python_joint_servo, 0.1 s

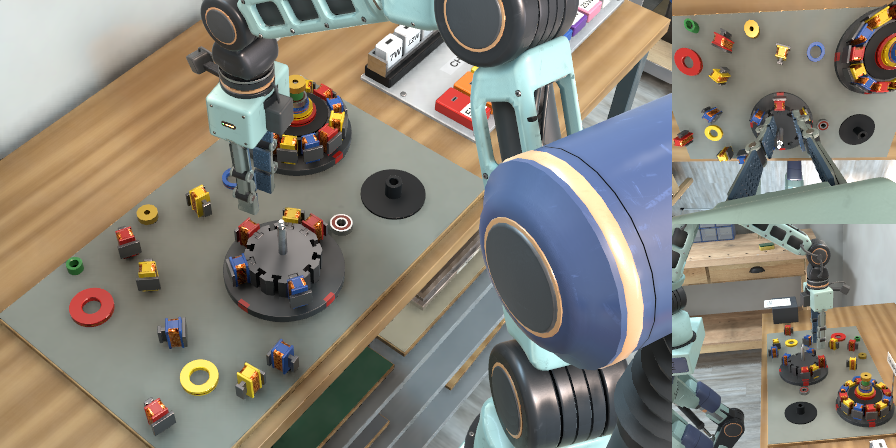R joints 35 29 31 100 -16 57 -12, 510 -89 138, -1 2 -100, 24 -97 -2, 30. Torso joints 306. Base. Camera -115 505 1106, 41 -49 -77, -77 -64 0
arm.servo_j([0.607, 0.498, 0.539, 1.737, -0.273, 0.999, -0.207])
arm.gripper.move(0.030)
torso.move(0.306)
base.move(0.000, 0.000, 0.000)

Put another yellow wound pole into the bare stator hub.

arm.servo_j([0.506, 0.571, 0.573, 1.638, -0.329, 1.039, -0.272])
